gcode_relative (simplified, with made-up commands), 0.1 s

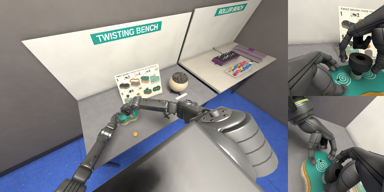R 498 -112 101, -1 -1 -100, 80 59 -2, 56, tips 13 5 105, 21 73 106, 6 74 105, -8 34 52, -18 33 47. L 502 -66 67, 9 -70 -70, -99 -3 -10, 42, tips 14 -12 104, 20 -67 105, 5 -67 105, -8 -34 56, -17 -33 50. Base. Head -31 52. Camera 114 -40 790, 53 -32 -79, -52 -85 0

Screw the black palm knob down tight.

T1 G91 G1 X-0.1 Y-0.3 Z-0.2 A0.1 B0.0 C10.9 S54.8
T1 M100 (thumb) 0.0 1.0 0.0
T1 M100 (little) 0.4 -0.2 1.5
T2 G91 G1 X0.0 Y0.0 Z0.0 A0.0 B0.0 C0.0 S45.1
